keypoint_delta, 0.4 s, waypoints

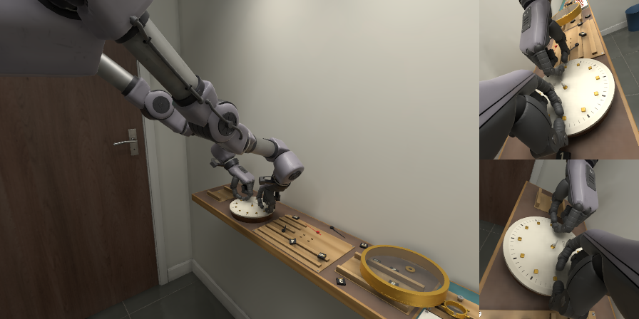R 92 439 863, -9 100 -3, -28 1 96, 6, tips 15 31 108, 22 61 109, 5 43 74, -11 40 66, -27 37 59. L 12 441 957, -2 99 -11, -89 4 45, 0, tips 15 -36 108, 21 -54 110, 5 -44 67, -12 -41 60, -27 -39 54. Base. Camera 466, 0 28 96, 100 0 0

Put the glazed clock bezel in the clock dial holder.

R500500500501500496499500505t500500500i500501500m500500500r500500500l500500500 L500500500494500504507499497t500504500i501492500m500500507r500501506l500502505 B500500500
